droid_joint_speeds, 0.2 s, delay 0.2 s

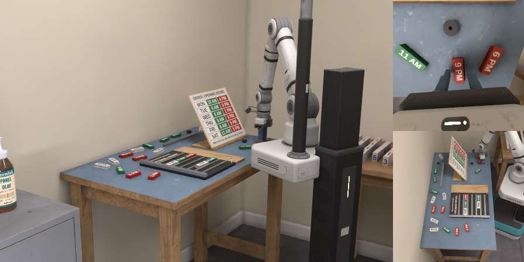R joints 17 33 129 0 18 136, 445 -120 26, 1 0 -100, 45 -89 1, 40. Torso joints 545. Base. Camera -1412 1518 669, 81 -54 -24, -55 -83 0

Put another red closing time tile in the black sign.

[0.00, 0.00, 0.00, 0.00, 0.00, 0.00, 1.00, 0.000, 0.000, 0.000, 0.00]
